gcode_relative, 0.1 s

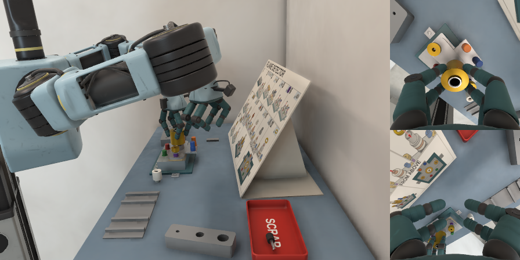R 430 -167 166, 0 0 -100, -94 -34 0, 27, tips 19 -22 110, 19 22 109, -19 22 109, -19 -22 109. L 421 44 105, 0 0 -100, 31 -95 0, 27, tips 20 21 130, 19 -22 131, -19 -21 130, -19 21 131. Base. Camera 83 -861 423, 39 87 -31, 90 -43 -8

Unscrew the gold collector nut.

T1 G91 G1 X0.0 Y0.0 Z0.0 A0.0 B0.0 C0.0 S26.9
T2 G91 G1 X0.0 Y0.0 Z0.0 A0.1 B0.1 C11.7 S12.1
